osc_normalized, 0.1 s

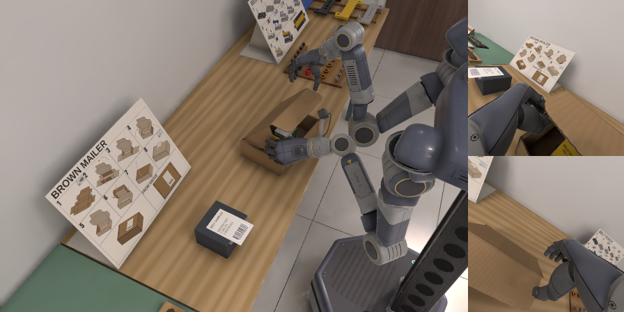R 500 -92 229, 0 -1 -100, 100 -3 0, 70, tips 15 5 124, 21 89 126, 4 90 125, -12 90 121, -28 92 108. L 491 124 128, 82 -26 -51, -37 -92 -14, 0, tips 16 -38 124, 21 -52 126, 4 -50 125, -12 -46 120, -28 -49 109. Base. Camera 46 921 1063, 40 -54 -74, -81 -58 -2

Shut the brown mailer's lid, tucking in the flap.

[-0.009, 0.182, -0.015, 0.004, 0.041, 0.058, -0.47, 0.000, 0.000, 0.000, 0.000, 0.000, 0.000, 0.000, 0.000, 0.000, 0.000, 0.000, 0.000, 0.000, 0.000, 0.000, 0.000, 0.003, 0.000, 0.000, 0.000, 0.000, 1.00, 0.000, 0.000, 0.000, 0.000, 0.000, 0.000, 0.000, 0.000, 0.000, 0.000, 0.000, 0.000, 0.000, 0.000, 0.000, 0.000, 0.000, 0.000]
